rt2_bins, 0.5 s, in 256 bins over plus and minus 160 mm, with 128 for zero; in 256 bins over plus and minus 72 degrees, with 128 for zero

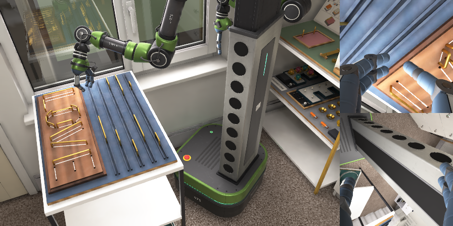R 67 -145 911, -65 27 -71, -76 -20 62, 126, tips 0 -75 146, 12 74 147, -12 74 147. L 468 475 873, -1 2 -100, -20 98 2, 21, tips 0 20 145, 12 -19 147, -12 -19 147. Base. Camera -614 1145 1754, 49 -56 -67, -78 -62 -5

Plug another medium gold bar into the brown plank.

0 127 127 128 128 128 128 0 128 128 128 128 128 128 128 128 128 127 51 116 143 128 73 212 128 128 128 128 128 128 128 128 128 128 128 128
